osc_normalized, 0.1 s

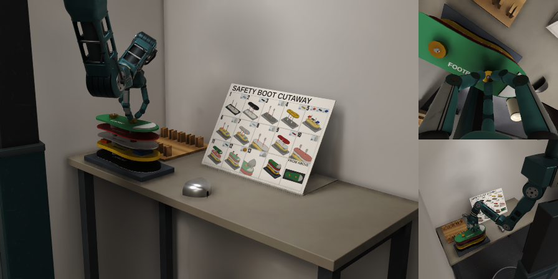R 349 301 248, 1 0 -100, 23 -97 0, 14, tips 0 -15 152, 13 7 152, -14 8 152. Base. Camera -418 -1321 662, 53 80 -27, 84 -55 0

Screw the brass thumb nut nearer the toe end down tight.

[0.002, 0.000, -0.001, 0.004, -0.006, -0.338, 0.79, 0.000, 0.000, 0.000, 0.000, 0.000, 0.000, 0.000, 0.000, 0.000, 0.000, 0.000, 0.000]
